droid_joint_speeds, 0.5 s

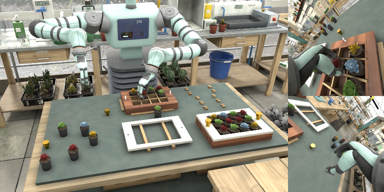R joints 58 85 -45 121 85 -80 79, 498 -301 174, 0 0 -100, 100 -1 0, 51, tips 13 8 104, 18 71 105, 3 71 105. L joints 69 34 -63 100 70 -74 55, 500 -26 65, 0 0 -100, -71 71 0, 32, tips 13 -14 105, 17 -60 105, 3 -59 106. Torso joints 236. Base. Camera 1617 -262 699, -85 18 -49, 21 98 0

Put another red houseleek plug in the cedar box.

[0.00, 0.00, 0.00, 0.00, 0.00, 0.00, 0.00, 0.37, 0.000, 0.000, 0.000, 0.000, 0.000, 0.000, 0.000, 0.000, 0.000, -0.01, -0.01, -0.01, -0.01, -0.02, 0.02, -0.01, 0.78, 0.000, 0.009, 0.002, 0.001, -0.005, 0.002, -0.002, -0.005, 0.001, 0.000, 0.000, 0.000, 0.000]
